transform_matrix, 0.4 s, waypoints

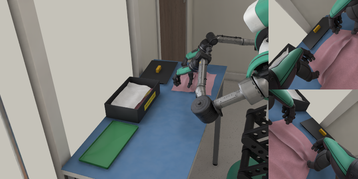R 510 -259 31, 5 2 -100, 97 25 5, 43, tips 15 18 124, 21 76 125, 4 76 125, -12 74 122, -28 76 109. L 504 -78 31, 6 -1 -100, -97 24 -6, 43, tips 15 -18 124, 21 -75 125, 4 -77 125, -12 -74 122, -28 -76 109. Base. Camera 112 1360 849, 38 -78 -49, -92 -39 -8
right matrix: -0.250 0.967 0.051 0.510 0.968 0.250 0.017 -0.259 0.004 0.054 -0.999 0.031; gripper: 0.043; thumb: 0.015 0.018 0.124; index: 0.021 0.076 0.125; middle: 0.004 0.076 0.125; ring: -0.012 0.074 0.122; little: -0.028 0.076 0.109
left matrix: -0.242 -0.968 0.063 0.504 -0.970 0.242 -0.009 -0.078 -0.007 -0.063 -0.998 0.031; gripper: 0.043; thumb: 0.015 -0.018 0.124; index: 0.021 -0.075 0.125; middle: 0.004 -0.077 0.125; ring: -0.012 -0.074 0.122; little: -0.028 -0.076 0.109
base: 0.000 0.000 0.000

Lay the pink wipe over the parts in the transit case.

right matrix: -0.257 0.966 0.008 0.465 0.966 0.257 0.008 -0.262 0.006 0.010 -1.000 0.034; gripper: 0.042; thumb: 0.015 0.018 0.125; index: 0.022 0.076 0.126; middle: 0.004 0.075 0.126; ring: -0.012 0.076 0.121; little: -0.028 0.078 0.109
left matrix: -0.259 -0.965 0.024 0.456 -0.966 0.260 0.001 -0.078 -0.007 -0.022 -1.000 0.033; gripper: 0.042; thumb: 0.015 -0.019 0.125; index: 0.021 -0.075 0.126; middle: 0.004 -0.076 0.126; ring: -0.013 -0.075 0.122; little: -0.028 -0.078 0.109
